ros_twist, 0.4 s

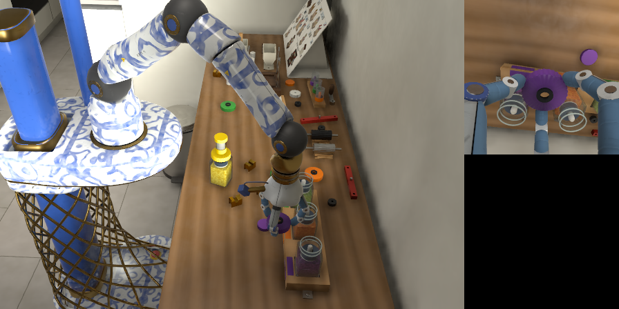R 505 -274 145, -1 1 -100, 35 94 0, 53, tips 0 -31 146, 33 19 146, -30 17 146. Base. Camera 415 -1000 943, -3 77 -63, 100 4 1

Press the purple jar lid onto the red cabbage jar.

twist: {linear: {x: 0.160, y: -0.099, z: 0.042}, angular: {x: 0.00, y: 0.00, z: 0.00}}
gripper: {position: 0.038}
thumb: {thumb_x: 0.000, thumb_y: 0.000, thumb_z: 0.000}
index: {index_x: 0.000, index_y: 0.000, index_z: 0.000}
middle: {middle_x: 0.003, middle_y: 0.002, middle_z: -0.001}
cmd_vel: {linear: {x: 0.000, y: 0.000}, angular: {z: 0.000}}
